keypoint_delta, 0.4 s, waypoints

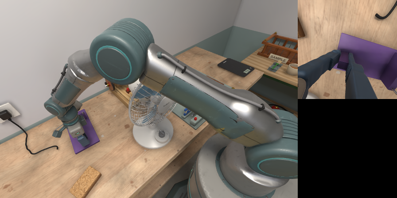R -340 622 371, 0 100 0, -56 0 83, 20. Base. Camera 658, -3 70 71, 100 4 0

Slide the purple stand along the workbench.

R529498453491501516513501484 B500500501
